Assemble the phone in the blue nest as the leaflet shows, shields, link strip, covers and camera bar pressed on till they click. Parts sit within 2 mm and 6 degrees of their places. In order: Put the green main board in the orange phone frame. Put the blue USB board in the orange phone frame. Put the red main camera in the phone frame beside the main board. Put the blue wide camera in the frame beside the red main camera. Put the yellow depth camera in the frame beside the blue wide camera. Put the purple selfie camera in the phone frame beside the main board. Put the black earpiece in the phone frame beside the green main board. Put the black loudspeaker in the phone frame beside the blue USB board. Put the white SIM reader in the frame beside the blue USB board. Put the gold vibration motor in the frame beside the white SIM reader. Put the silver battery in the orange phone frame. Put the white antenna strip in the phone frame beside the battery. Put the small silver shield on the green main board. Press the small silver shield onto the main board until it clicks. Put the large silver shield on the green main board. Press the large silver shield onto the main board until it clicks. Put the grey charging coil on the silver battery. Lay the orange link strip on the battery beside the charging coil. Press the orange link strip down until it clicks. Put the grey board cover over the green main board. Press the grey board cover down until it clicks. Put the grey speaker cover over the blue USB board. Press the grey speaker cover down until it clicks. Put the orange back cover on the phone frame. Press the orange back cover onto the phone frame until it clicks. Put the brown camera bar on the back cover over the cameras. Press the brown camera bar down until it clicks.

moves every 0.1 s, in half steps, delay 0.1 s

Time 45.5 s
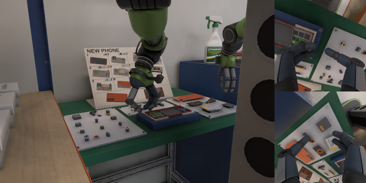C513 R594548460500600500495500400065t500458646i512540647m488540647e614464363 L505557409506600497430502428021t500520629i512482631m488481630e505473344

L443498457514406507500
L440498456512404507500
L434498454508404507500
L422500445504406506500
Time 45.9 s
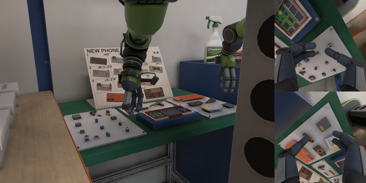C513 R594548460500600500495500400065t500458646i512540647m488540647e614464363 L495557403501600507477507403021t500520629i512482631m488481630e507472336

L408502438502412507500
L401506433494434504500
L404510436487460500500
L422514447481482493500
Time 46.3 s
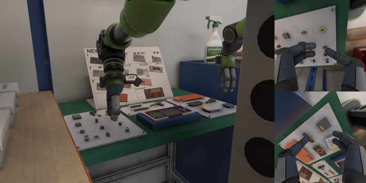C513 R594548460500600500495500400065t500458646i512540647m488540647e614464363 L482557394496600507520507402021t500520629i512482631m488481630e514471334

L440518460481494489500
L463518478485500490500
L483518489
L495514496
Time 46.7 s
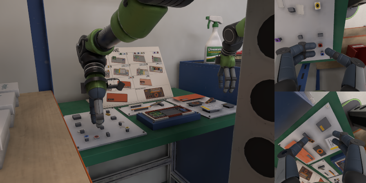C513 R594548460500600500495500400065t500458646i512540647m488540647e614464363 L471560387501600497528496404021t500520629i512482631m488481630e514472342

L499510497
hold
hold
hold
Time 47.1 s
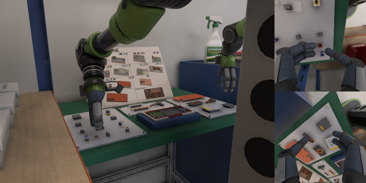C513 R594548460500600500495500400065t500458646i512540647m488540647e614464363 L471562386502600495527495404021t500520629i512482631m488481630e513473343

L500518500499496502500
L502532501499492502500
L502540501
L500534500
L501526498500498500500
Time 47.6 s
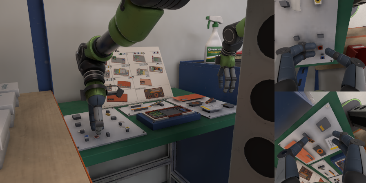C513 R594548460500600500495500400065t500458646i512540647m488540647e614464363 L471566387501600495530495405021t500520629i512482631m488481630e512473345

L501516498
L501510498
hold
hold
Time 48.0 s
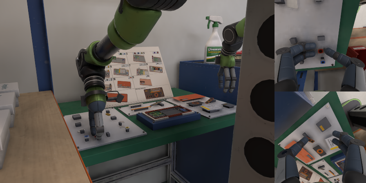C513 R594548460500600500495500400065t500458646i512540647m488540647e614464363 L471569386501600495531495405021t500520629i512482631m488481630e511473346

Li500499500
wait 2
L500502500t500495500i500504500m500504500
hold
Lt500495500m500504500
Lt500496500i500504500m500504500
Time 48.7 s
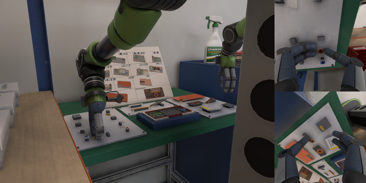C513 R594548460500600500495500400065t500458646i512540647m488540647e614464363 L471569386501600495531495405015t500516629i512484630m488484630e510473346

Lt500496501i500504501m500504501
Lt500496501i500504501m500504501
Lt500496501i500504501m500502501
Lt500501500i500505500m500499500
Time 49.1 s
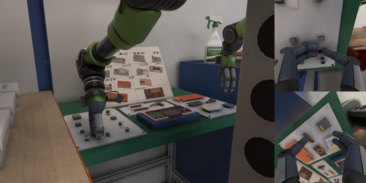C513 R594548460500600500495500400065t500458646i512540647m488540647e614464363 L470569387501600495531495405007t500512629i512489631m488487631e510473346

Li500505500
Lt500499499i500501499m500501499
Lt500496499i500500499m500503499
hold
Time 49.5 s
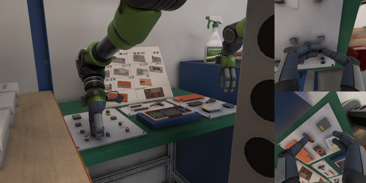C513 R594548460500600500495500400065t500458646i512540647m488540647e614464363 L470569387501600495531495405004t500512629i512493631m488487630e510473346

L501498498t500497499
L501494498
L500488500
L502480501
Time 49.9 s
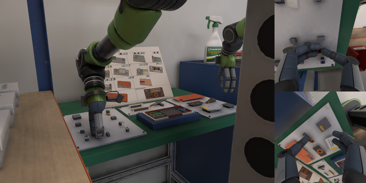C513 R594548460500600500495500400065t500458646i512540647m488540647e614464363 L471569386501600495531495405003t500510629i512493630m488487631e511473346

L502474501
L503468499
L500468500
L500472500
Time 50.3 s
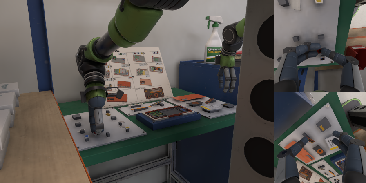C513 R594548460500600500495500400065t500458646i512540647m488540647e614464363 L471565387501600495531495405003t500510629i512493630m488487631e512473345

L500482500
hold
hold
L500498500
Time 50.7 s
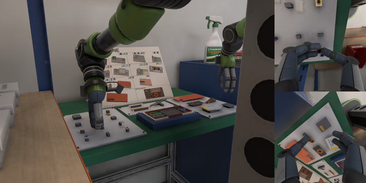C513 R594548460500600500495500400065t500458646i512540647m488540647e614464363 L471562387501600495531495405003t500510629i512493630m488487631e513473344

hold
hold
L513486505508500507500
L530474511515504512500
L554466522517522513500
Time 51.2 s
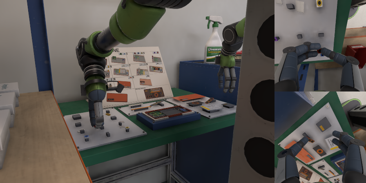C513 R594548460500600500495500400065t500458646i512540647m488540647e614464363 L471561387499600497531497405003t500510629i512493630m488487631e513473343

L571466533514544509500
L575474539507566505500t500499500m500504498
L573484538502580501500
L563494536494588498500
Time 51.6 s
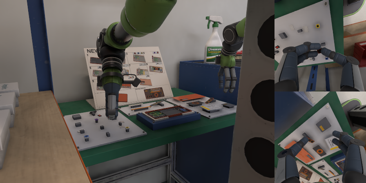C513 R595548460500600500495500400065t500458646i512540647m488540647e614464363 L482556393494600504506505400003t500510629i512493630m488487631e514471333

L558498533488592498500
L555500531486592497500
L555500531484592496500
L555500529488592498500
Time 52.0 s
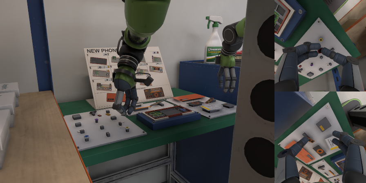C513 R594548460500600500495500400065t500458646i512540647m488540647e614464363 L492555398497600501456499410003t500511630i512493630m488488631e508471332

L557500530492592499500
L563500532497592501500
L568502536499588502500
L577506540500576500500
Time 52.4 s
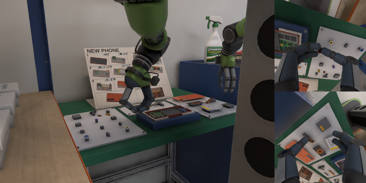C513 R594548460500600500495500400065t500458646i512540647m488540647e614464363 L501555403496600497417495445003t500511630i512493630m488488631e503472335

L583508542500558500500
L575512539500534500500
L560514533500516500500
L535516520
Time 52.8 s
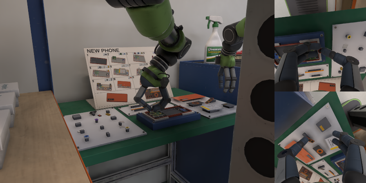C513 R594548460500600500495500400065t500458646i512540647m488540647e614464363 L514557410494600499404494473003t500511630i512493630m488488631e501473341

L518516509
L506514502
L501510498501500498500
hold
